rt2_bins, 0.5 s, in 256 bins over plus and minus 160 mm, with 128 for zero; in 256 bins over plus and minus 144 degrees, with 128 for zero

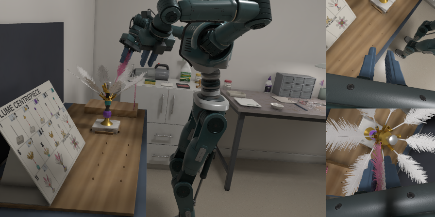R 435 93 345, 30 29 -91, 66 62 42, 14. L 325 490 408, 24 -51 -83, -90 -44 1, 18. Base. Camera 318 1445 548, -7 -95 -30, -99 4 11

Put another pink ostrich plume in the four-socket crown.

0 137 119 128 128 128 128 181 128 128 128 128 128 128 213 128 128 128
